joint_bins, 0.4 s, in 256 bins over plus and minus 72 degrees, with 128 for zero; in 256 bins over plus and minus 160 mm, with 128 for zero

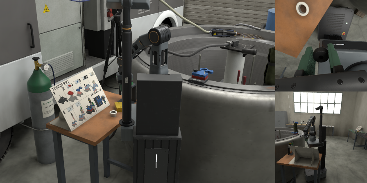R joints -48 -8 143 0 45 34, 232 193 1053, 0 0 -100, 24 -97 0, 29. Torso joints 574. Base. Camera -1694 105 1949, 90 0 -43, 1 -100 1

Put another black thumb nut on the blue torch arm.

164 117 126 129 142 71 1 128 128 128 128
